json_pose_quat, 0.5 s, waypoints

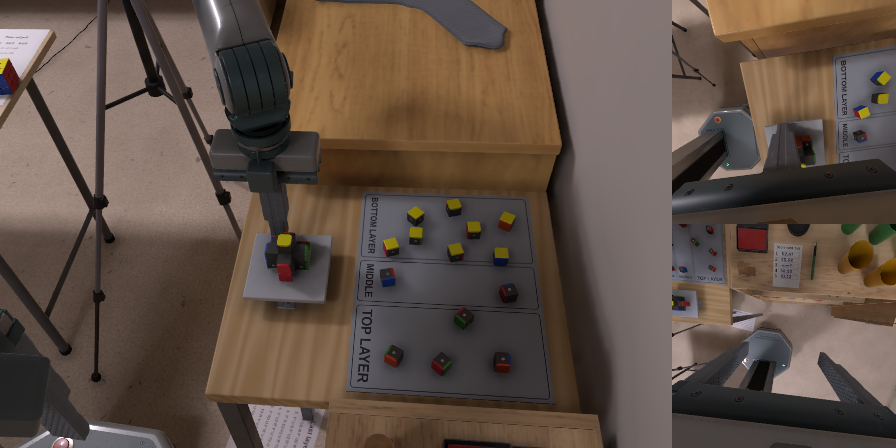R 422 -131 1196, 0 0 -100, 0 -100 0, 128. L 440 346 907, 0 -1 -100, 100 8 0, 0. Base. Camera 648 -197 1603, -14 62 -77, 98 17 -5
{"right": {"position": [0.422, -0.131, 1.196], "rotation": [0.001, 1.000, 0.000, -0.001], "gripper": 0.128}, "left": {"position": [0.440, 0.346, 0.907], "rotation": [0.001, 0.679, 0.734, -0.004], "gripper": 0.000}, "base": [0.000, 0.000, 0.000]}

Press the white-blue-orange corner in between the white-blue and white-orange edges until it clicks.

{"left": {"position": [0.441, 0.337, 0.907]}}
